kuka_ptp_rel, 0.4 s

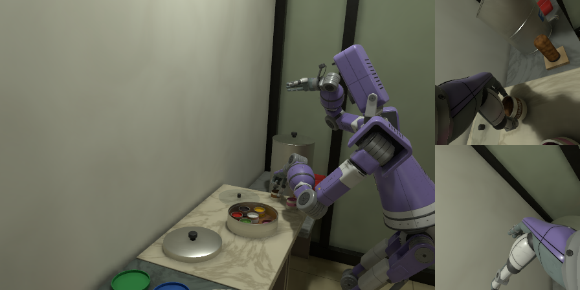R joints 103 53 -25 133 30 -115 138, 500 -290 548, 95 25 -17, 23 -97 -12, 96, tips 15 -12 123, 21 106 124, 4 106 125, -13 107 122. L joints 63 9 -61 103 14 -77 5, 477 -95 40, 28 19 -94, -56 83 0, 33, tips 15 -14 125, 15 -80 126, 6 -43 74, -10 -40 66. Torso joints 428. Base. Camera 98 1574 744, 37 -89 -27, -92 -39 3

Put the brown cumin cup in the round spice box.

L: PTP_REL {A1 0.00, A2 0.07, A3 0.03, A4 0.17, A5 0.03, A6 -0.11, A7 0.01}
L: GRIP(13.6)
L: SET_thumb({thumb_x 0.9, thumb_y -14.8, thumb_z -2.4})
L: SET_index({index_x 1.5, index_y 16.5, index_z -2.9})
L: SET_middle({middle_x 0.0, middle_y 0.0, middle_z -3.1})
L: SET_ring({ring_x 0.0, ring_y -0.1, ring_z -2.6})
